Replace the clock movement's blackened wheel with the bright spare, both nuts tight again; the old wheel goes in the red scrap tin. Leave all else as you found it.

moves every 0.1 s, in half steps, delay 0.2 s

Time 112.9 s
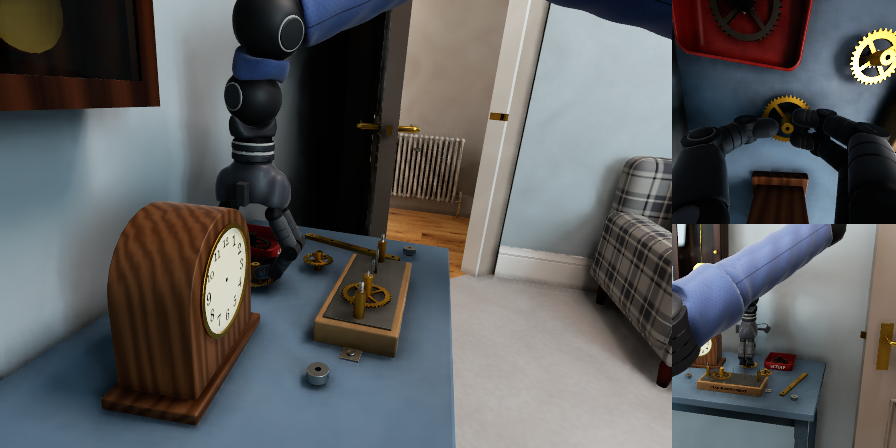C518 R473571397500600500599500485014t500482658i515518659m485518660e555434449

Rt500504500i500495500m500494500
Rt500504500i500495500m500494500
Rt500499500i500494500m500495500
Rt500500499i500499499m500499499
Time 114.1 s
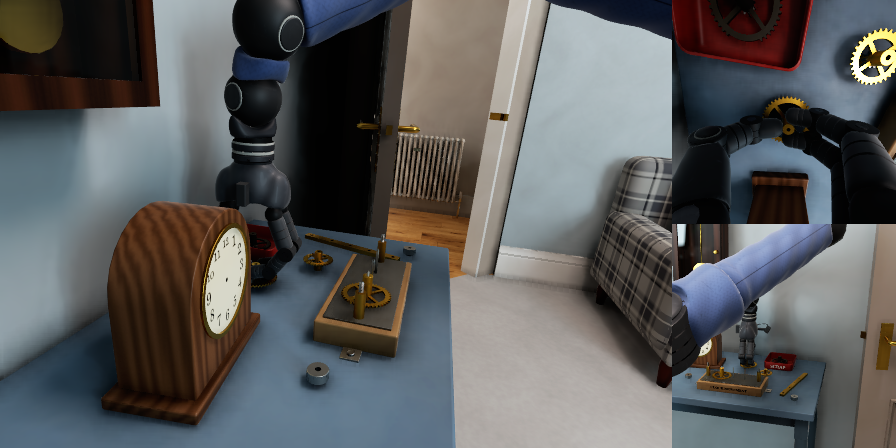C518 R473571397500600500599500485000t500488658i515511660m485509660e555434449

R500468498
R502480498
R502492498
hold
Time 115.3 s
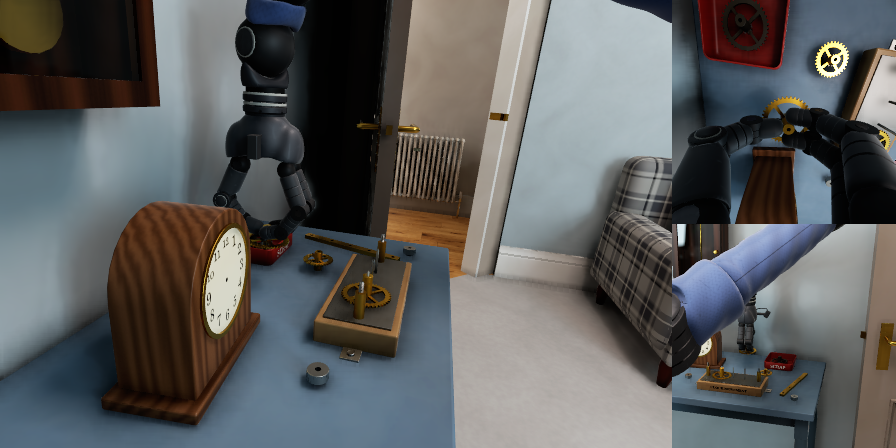C518 R479553395500600500598500483000t500488658i515511660m485508660e564422450

R597496471499506494500
R597498471501506494500
R591500472
R576500476500504496500e524500517
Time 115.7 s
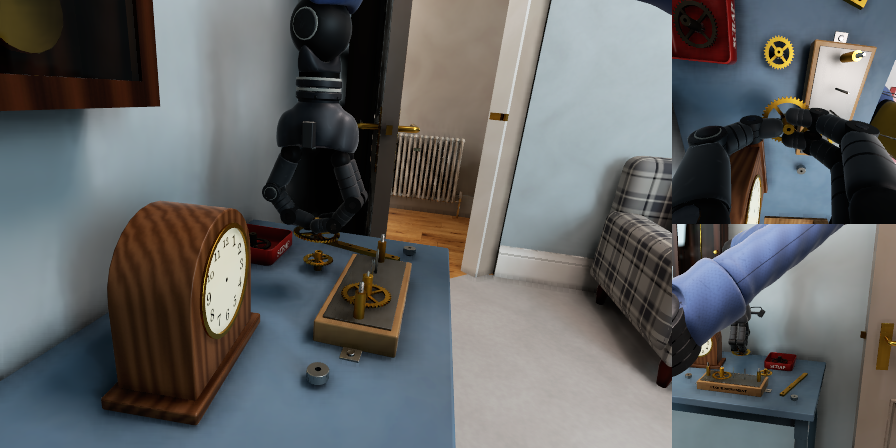C518 R499549390503600500598498478000t500488658i515511660m485508660e572418455

R558502482e518500514
R531508489e505508510
R511512493e497512506
R504508496
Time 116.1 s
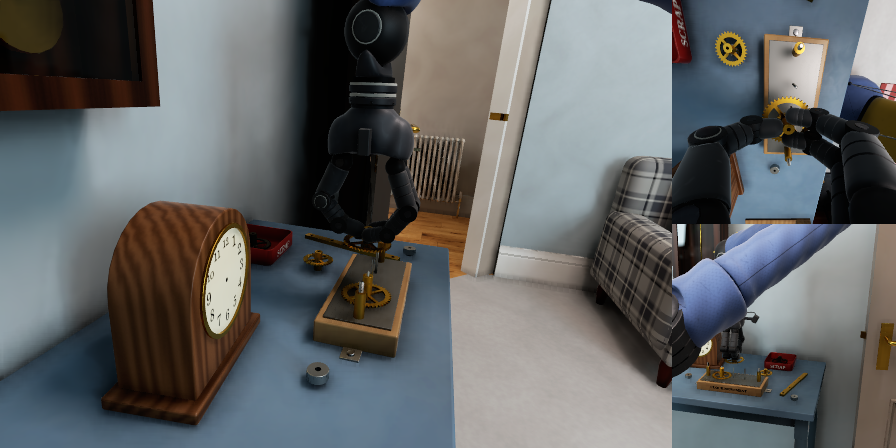C518 R516549385504600500597496475000t500488658i515511660m485508660e578417459

R502500498
hold
hold
hold
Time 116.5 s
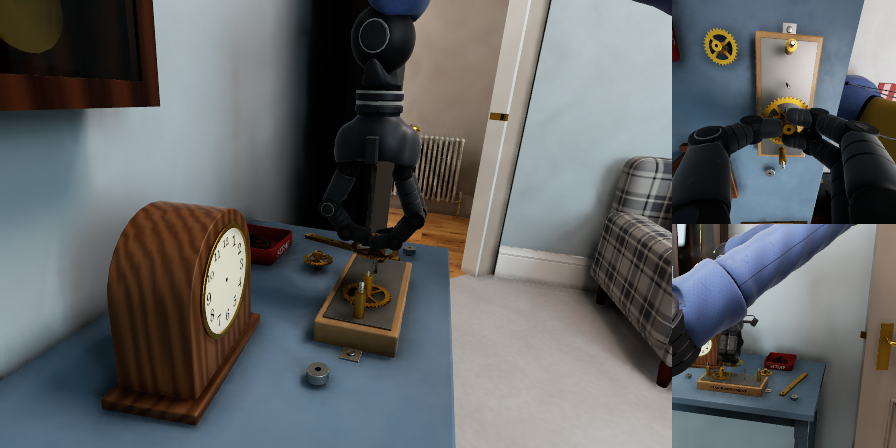C518 R517551385505600500597495475000t500488658i515511660m485508660e577418459

hold
R500500498
R500504498
R502506498
R502506498
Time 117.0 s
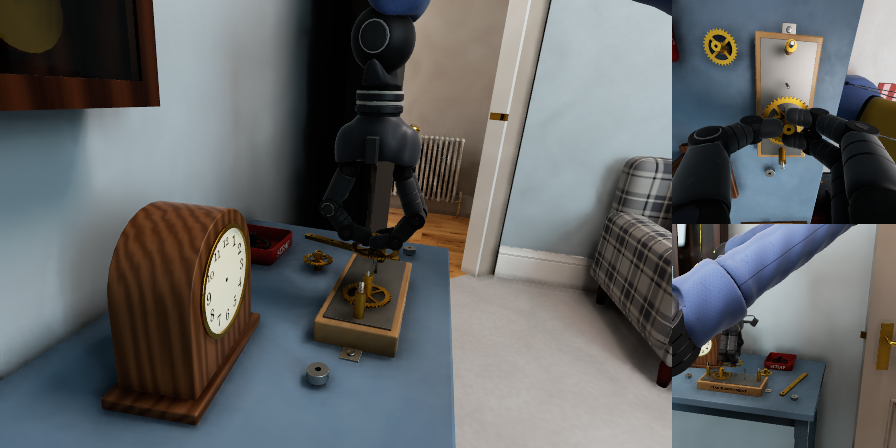C518 R517551385505600500597495475000t500488658i515511660m485508660e577419459

R502508496
R502508496
R502506498
R500506498
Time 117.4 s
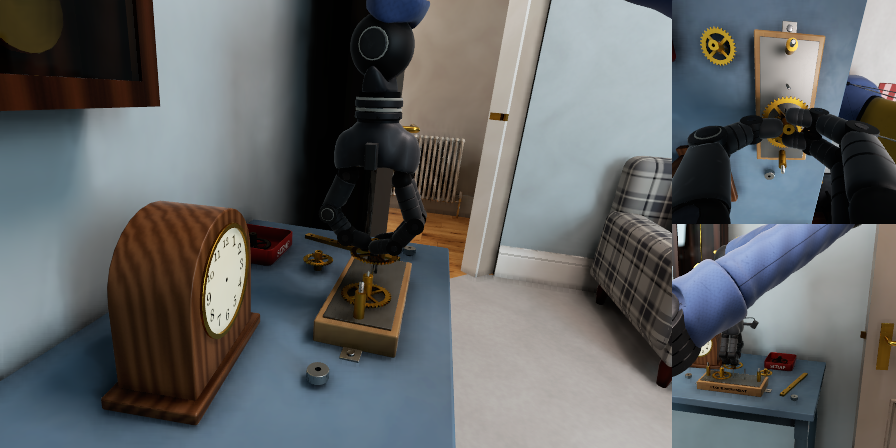C518 R517553385505600500597495475000t500488658i515511660m485508660e576420460

R500506498
R502508498
R502508498
R502508498
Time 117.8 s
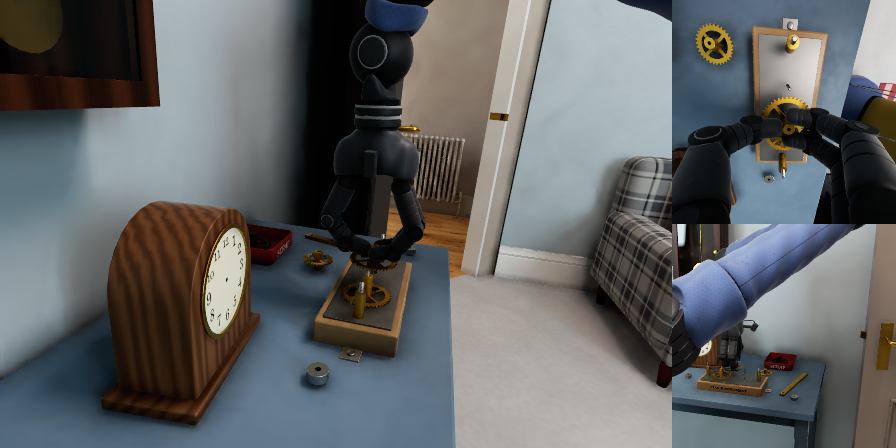C518 R517556385505600500597495475000t500488658i515511660m485508660e575422460

R500506498
R502506498
R502506498
R502508498
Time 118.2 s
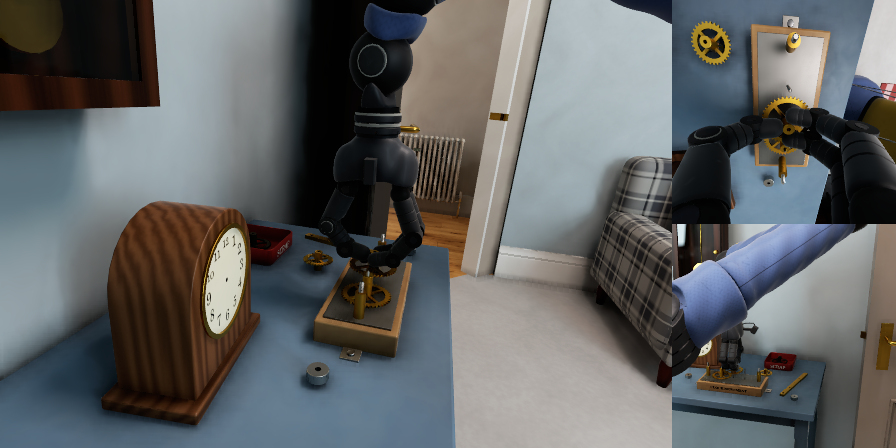C518 R517558385505600500597495475000t500488658i515511660m485508660e575423460

R502508498
R500508498
R500506498500500500500
R502506498e500504504
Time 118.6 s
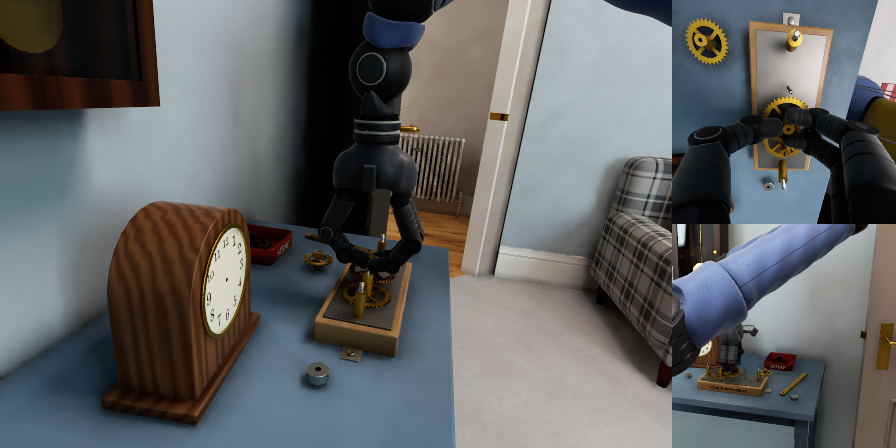C518 R517560385505600500597495475000t500488658i515511660m485508659e574425460

R502506498e500504502
Re498508502
hold
R502498498
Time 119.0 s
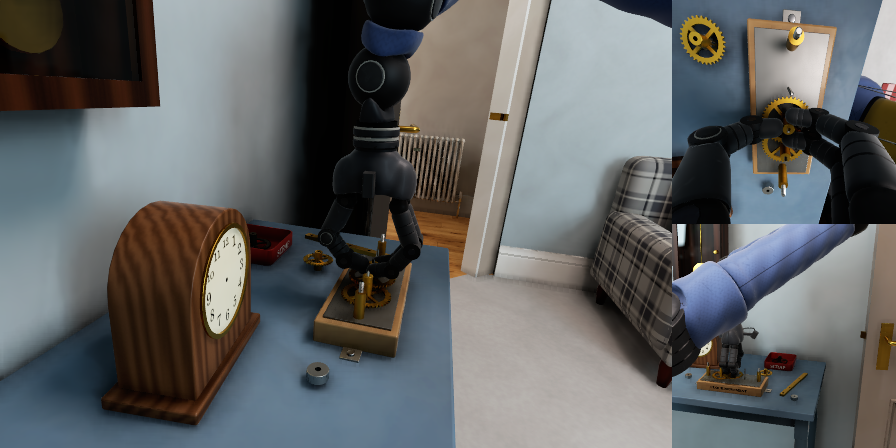C518 R517562385505600500597495475000t500488658i515511660m485508659e573425460

hold
hold
hold
Rt500500499i500499499
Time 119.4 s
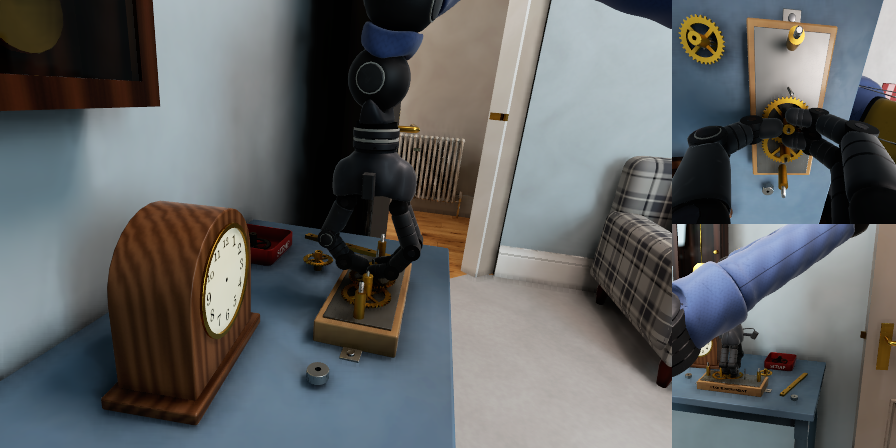C518 R517562385505600500597495475000t500488658i515511660m485508659e573426460

Rt500497500i500503500m500505501
Rt500492501i500507500m500510501
Rt500492501i500508500m500511501
Rt500494500i500507500m500508500
R500498498
hold
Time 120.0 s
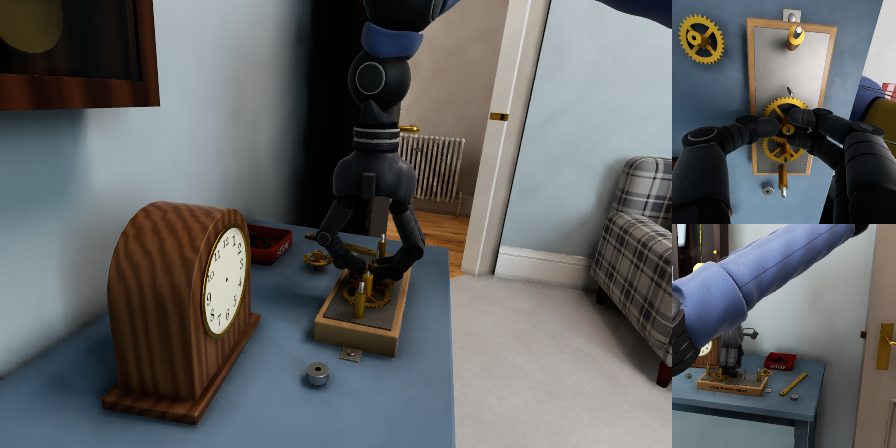C518 R517562385505600500597495475012t500481659i515516660m485516660e573426460

hold
R502486498
R502466498
R498446502500494500500t500492501i500507500m500508500e524468499
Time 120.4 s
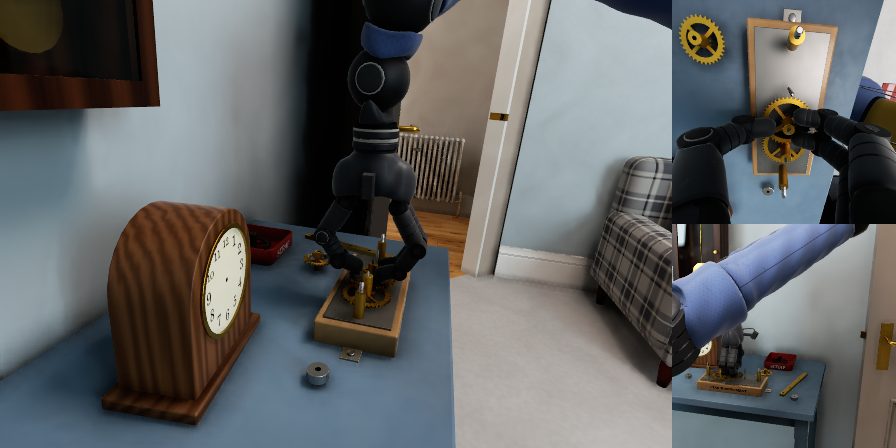C518 R517562385505600500597495475018t500479658i515520660m485520660e573426460

R491432511500482500500t500484502i500516502m500516502e530458497
R481440526500464500500t500485502e530464499
R469468544500442502500e523480504
R462490555500428502500e515490504
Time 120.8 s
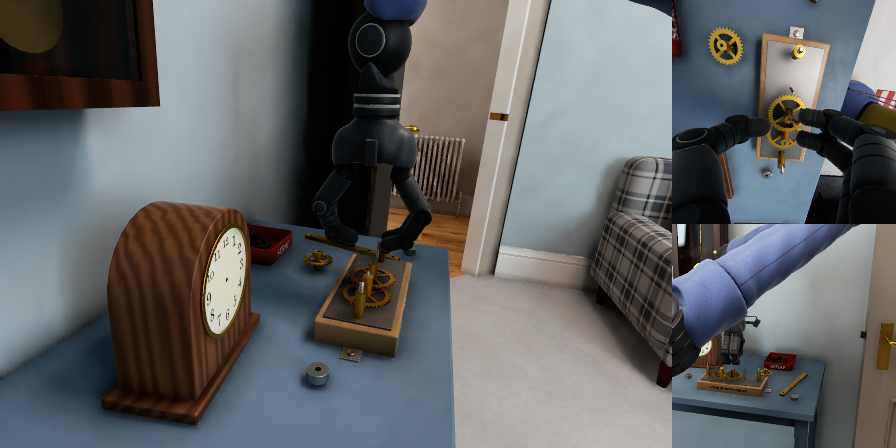C518 R516550387505600500599495485038t500469660i515529661m485530661e578419460

R460498557500424502500e511494505
R460500555500424502500e511496505
R462508555498422504500e509502507
R464518554498420504500e505506508
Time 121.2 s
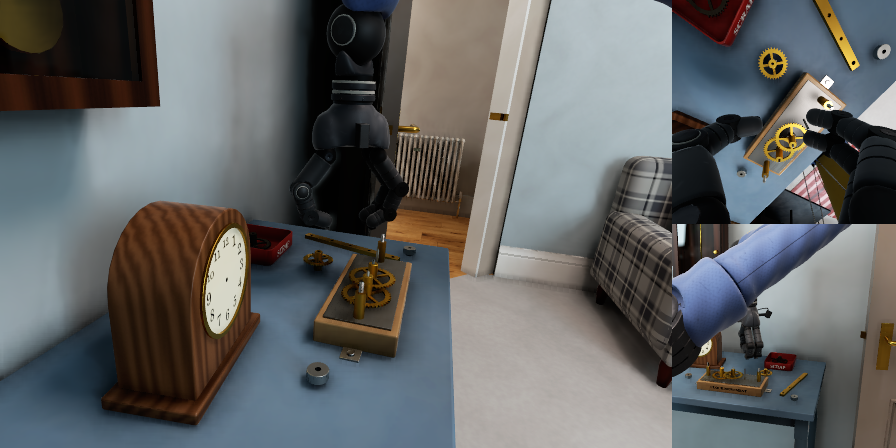C518 R507549399503600501593497538051t500463660i515536662m485535662e581415460

R469534548500418504500
R476552537500418502500
R484556522498436502500e483540514
R493546509498464502500e491552525
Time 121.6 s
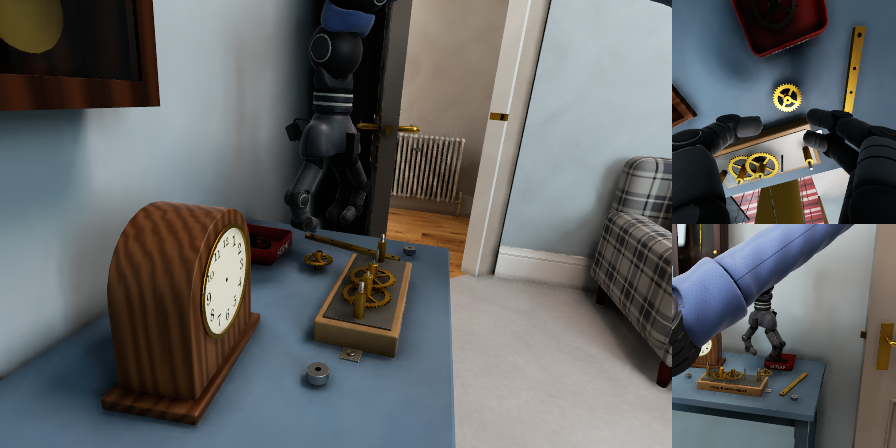C518 R499555411501600501554499584051t500463660i515536662m485536662e582416461

R500526502500484502500e494546523
R502508498
hold
hold
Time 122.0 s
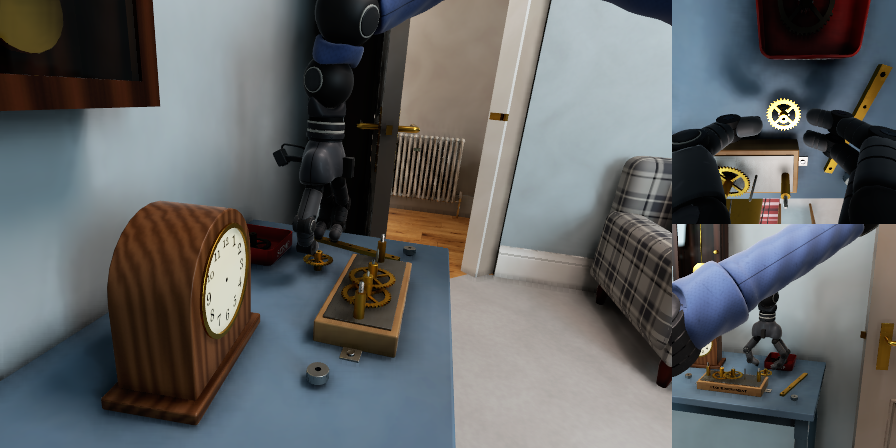C518 R498564413500600499531500595051t500463660i515536662m485536662e580424465

hold
R500516496e493532513
R502532496t500504498i500496498m500496498e488558521
R502532498t500503499i500499500m500499500e490550517
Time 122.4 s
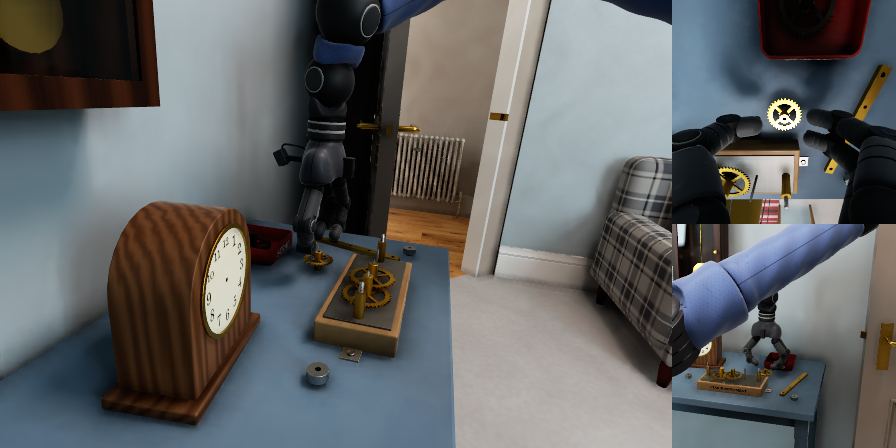C518 R498564413500600500532500595051t500463660i515536662m485536662e580425465

R500522498t500504498i500497498m500497498
Rt500500499i500501500m500501500
R502500496t500501499i500499499m500499499
Ri500498499m500498499
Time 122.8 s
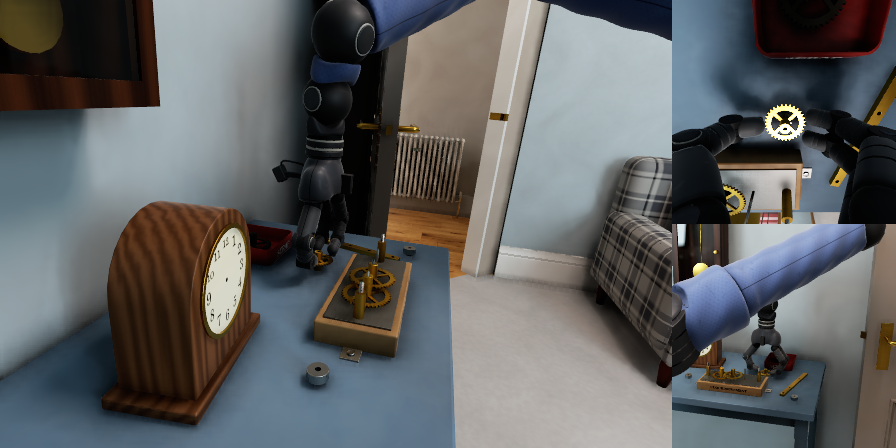C518 R498571413500600500532500595045t500466659i515533661m485533661e578433468

Rt500507500i500497499m500494499
Ri500495500m500495500
Ri500495500m500495500
Rt500500499i500499500m500499500
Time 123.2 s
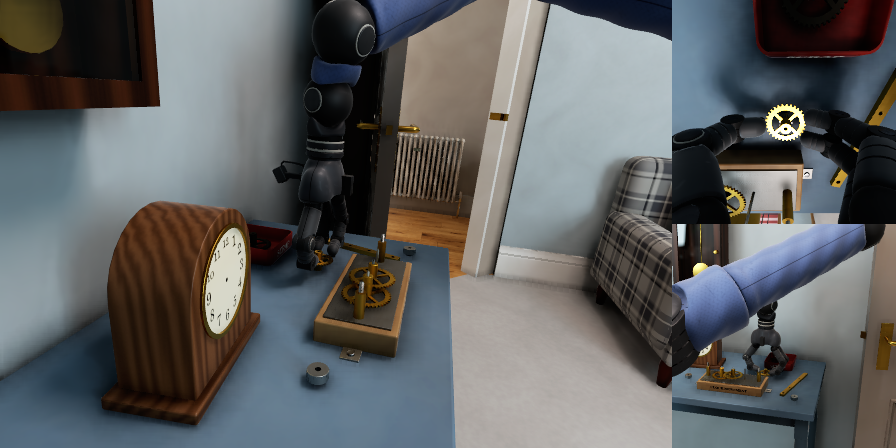C518 R498571413500600500532500595040t500469658i515532660m485531660e578433468

Rt500502498i500498498m500498498
Rt500503498i500497498m500497498
hold
Rt500504499
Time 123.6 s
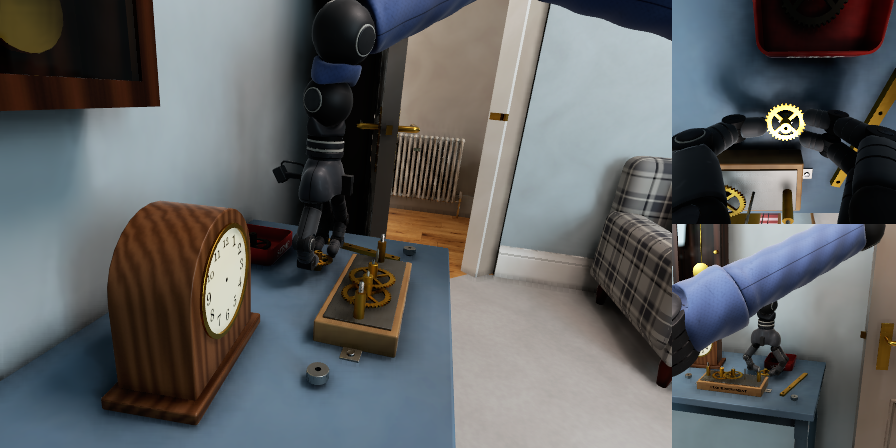C518 R498571413500600500532500595040t500469658i515531660m485530660e578433468

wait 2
R502486498
R502474498
R502466498
R502468498
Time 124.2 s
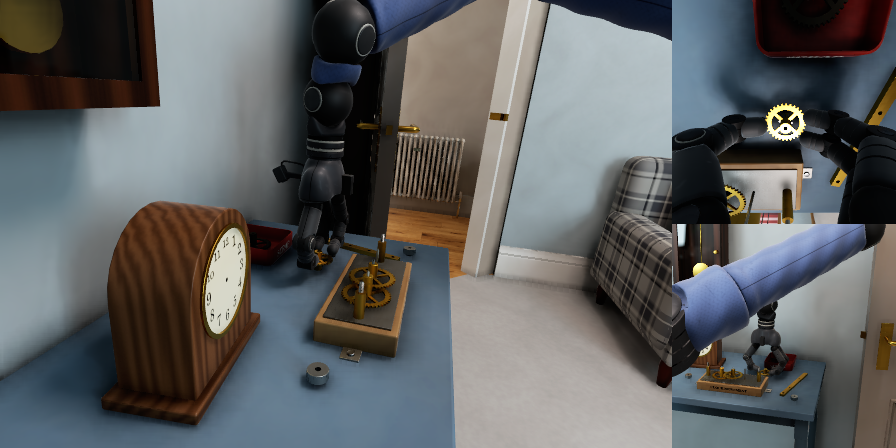C518 R498570413500600500532500595039t500469659i515531660m485530660e578433468

R500478498
hold
hold
hold
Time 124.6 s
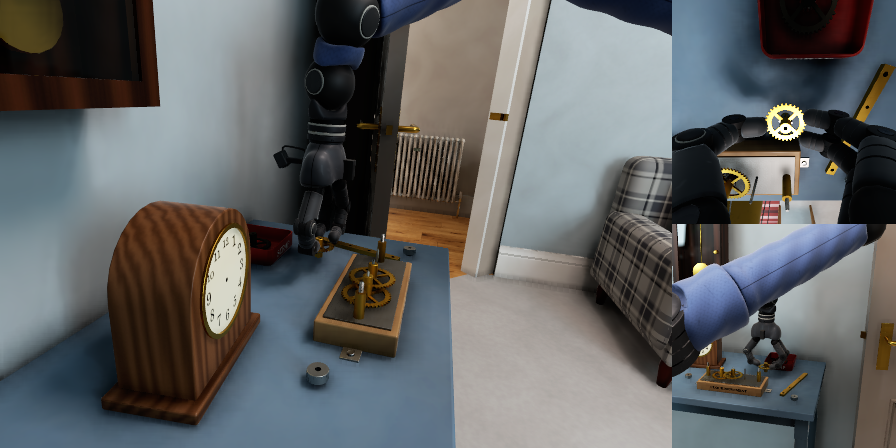C518 R498564413500600500532500595039t500469659i515531660m485530660e580430468

R504474496500518500500
R507450491500540500500
R516438484500562502500e522500514
R526440479500578502500e524502515
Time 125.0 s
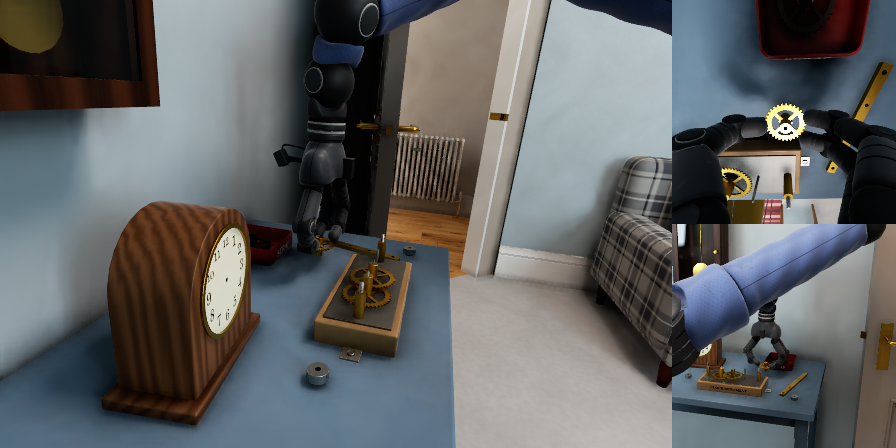C518 R498562413500600500537500593039t500469659i515531660m485530660e581429468

R535454472500584500500e521500512
R542468463500584500500e513500507
R548480459500580500500e509504507
R548490459500578500500e507506507
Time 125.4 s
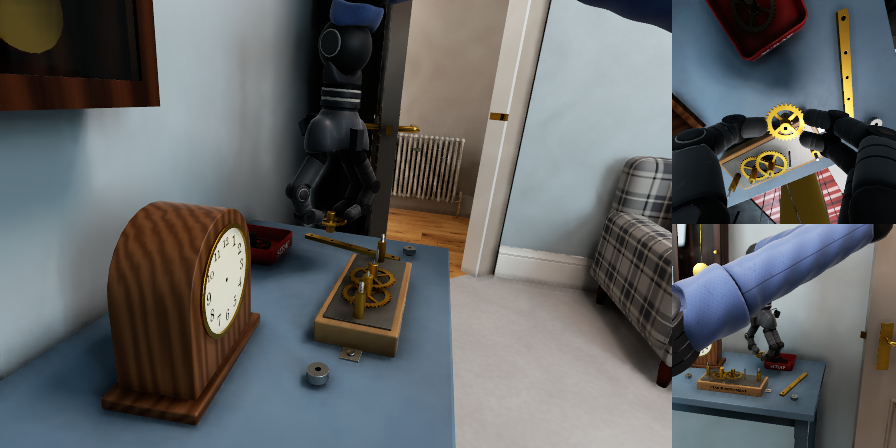C518 R503551409499600500579501561039t500469659i515531660m485530660e586428470

R548498461500578500500e502510504
R548498459500572500500e498508502
R546498461500560498500e498492496
R533506472500538498500e497490492
